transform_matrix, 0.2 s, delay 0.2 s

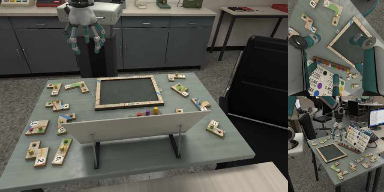R 493 162 279, 0 0 -100, 0 100 0, 109, tips 0 -67 147, 57 -19 147, 35 49 147, -35 49 147, -57 -19 147. Base. Camera 1179 430 568, -79 -2 -62, -6 100 4
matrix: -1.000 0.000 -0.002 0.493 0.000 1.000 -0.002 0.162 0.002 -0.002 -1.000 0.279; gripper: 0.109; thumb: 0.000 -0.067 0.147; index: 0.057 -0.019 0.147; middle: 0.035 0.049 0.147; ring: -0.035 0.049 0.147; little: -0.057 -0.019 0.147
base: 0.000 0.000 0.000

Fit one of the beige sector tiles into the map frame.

matrix: -1.000 0.000 -0.001 0.493 0.000 1.000 -0.001 0.162 0.001 -0.001 -1.000 0.280; gripper: 0.078; thumb: 0.000 -0.053 0.147; index: 0.040 -0.013 0.147; middle: 0.025 0.034 0.147; ring: -0.025 0.034 0.147; little: -0.040 -0.013 0.147
